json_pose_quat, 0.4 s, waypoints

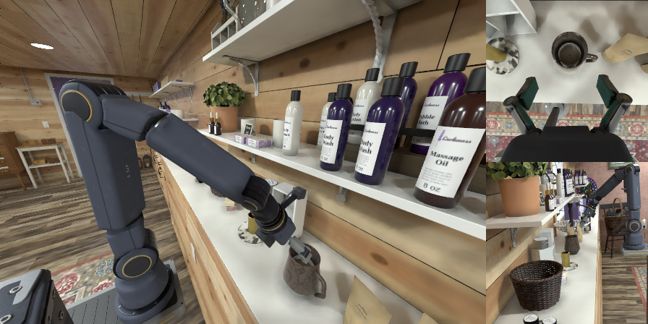R 445 -162 200, 54 3 -84, 5 -100 0, 96. Camera 160 -381 540, 51 80 -32, 84 -54 0
{"arm": {"position": [0.445, -0.162, 0.200], "rotation": [0.007, -0.959, -0.025, -0.284], "gripper": 0.096}}

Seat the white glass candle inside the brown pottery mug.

{"done": true}
